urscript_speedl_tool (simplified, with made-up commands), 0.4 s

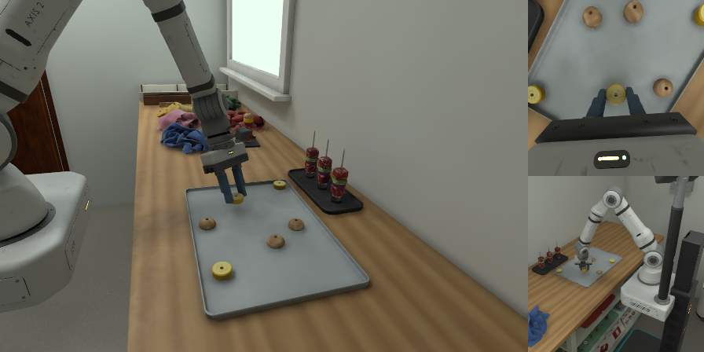R -55 368 677, 29 93 -24, -62 -1 -78, 37. Base. Camera 412, 2 42 91, 100 -4 0

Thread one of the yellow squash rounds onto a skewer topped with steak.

speedl(in_tool([0.085, -0.169, -0.135, 0.23, 0.03, -0.55]), a=5)
rq_move(176)
set_base([0.000, 0.000, 0.000])
